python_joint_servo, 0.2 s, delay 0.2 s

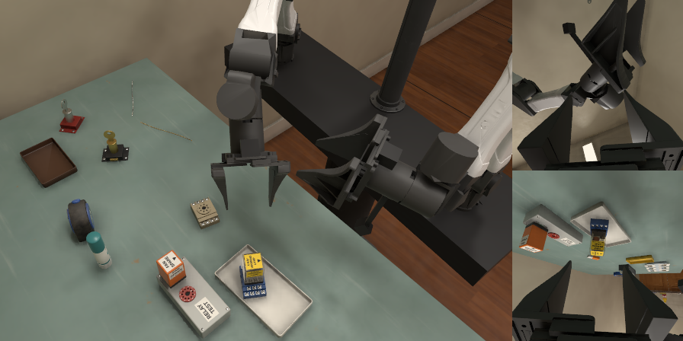R joints 42 38 72 27 77 -13, 466 100 138, 35 62 -70, -87 50 0, 75. L joints -3 -5 154 -78 24 17, 377 153 243, 42 -90 13, 91 42 -1, 75. Camera 746 462 757, -41 -51 -76, -80 60 4
right.servo_j([0.729, 0.660, 1.253, 0.465, 1.345, -0.228])
right.gripper.move(0.075)
left.servo_j([-0.047, -0.084, 2.695, -1.359, 0.411, 0.302])
left.gripper.move(0.075)

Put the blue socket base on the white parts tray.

finish()
